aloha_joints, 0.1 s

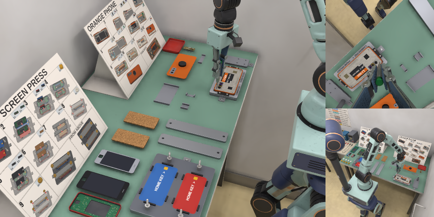R joints 16 26 -18 119 12 38 -16, 384 -218 96, -1 0 -100, 44 90 -1, 11. Torso joints 399. Base. Camera 177 984 933, 25 -72 -64, -94 -34 2
[0.272, 0.453, -0.323, 2.069, 0.212, 0.660, -0.278, 0.08, 0.399, 0.000, 0.000, 0.000]

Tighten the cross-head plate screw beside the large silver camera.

[0.270, 0.448, -0.325, 2.068, 0.206, 0.667, -0.278, 0.00, 0.399, 0.000, 0.000, 0.000]
